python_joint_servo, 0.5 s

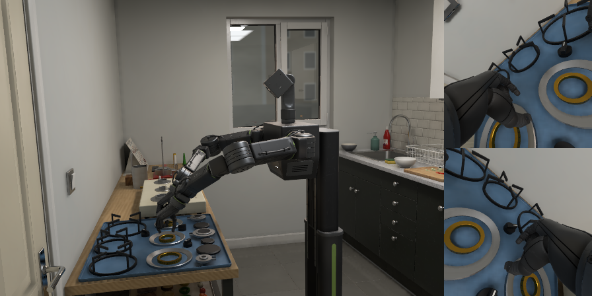R joints 82 27 -107 86 46 -54 82, 610 -80 76, -1 6 -100, 100 -2 -1, 25, tips 13 13 104, 13 65 105, 5 36 63, -8 34 55, -18 33 50. L joints 92 29 -120 87 51 -44 84, 613 110 82, -1 -7 -100, -100 2 1, 25, tips 13 -13 104, 13 -65 105, 5 -37 63, -8 -34 56, -18 -33 50. Torso joints 826. Base. Camera 629 1589 609, -17 -98 -14, -98 17 -3
right.servo_j([1.433, 0.471, -1.861, 1.497, 0.797, -0.949, 1.435])
right.gripper.move(0.025)
right.move_thumb(0.013, 0.013, 0.104)
right.move_index(0.013, 0.065, 0.105)
right.move_middle(0.005, 0.036, 0.063)
right.move_ring(-0.008, 0.034, 0.055)
right.move_little(-0.018, 0.033, 0.050)
left.servo_j([1.601, 0.506, -2.094, 1.526, 0.895, -0.763, 1.464])
left.gripper.move(0.025)
left.move_thumb(0.013, -0.013, 0.104)
left.move_index(0.013, -0.065, 0.105)
left.move_middle(0.005, -0.037, 0.063)
left.move_ring(-0.008, -0.034, 0.056)
left.move_little(-0.018, -0.033, 0.050)
torso.move(0.826)
base.move(0.000, 0.000, 0.000)

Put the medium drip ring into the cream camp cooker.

right.servo_j([1.413, 0.469, -1.862, 1.483, 0.774, -0.924, 1.436])
right.move_thumb(0.012, 0.013, 0.104)
right.move_middle(0.005, 0.037, 0.062)
right.move_ring(-0.009, 0.034, 0.056)
right.move_little(-0.018, 0.033, 0.051)
left.servo_j([1.554, 0.494, -2.086, 1.495, 0.844, -0.752, 1.499])
left.gripper.move(0.026)
left.move_index(0.013, -0.066, 0.105)
left.move_ring(-0.008, -0.034, 0.055)
left.move_little(-0.017, -0.033, 0.050)
